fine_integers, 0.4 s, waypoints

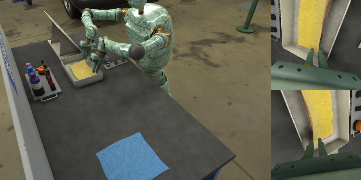R 563 -109 60, 43 0 -90, 90 0 43, 16. L 563 94 58, 42 1 -91, -91 0 -42, 16. Base. Camera 946 1233 885, -40 -65 -65, -85 53 0
56275,-10919,6011,19775,19766,4458,1573,56271,9444,5822,-19765,19799,-4283,1580,0,0,0

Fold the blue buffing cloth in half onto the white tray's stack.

56963,-10756,10011,20600,20558,3162,1573,56959,9606,9822,-20560,20628,-2860,1580,-1,-10,0
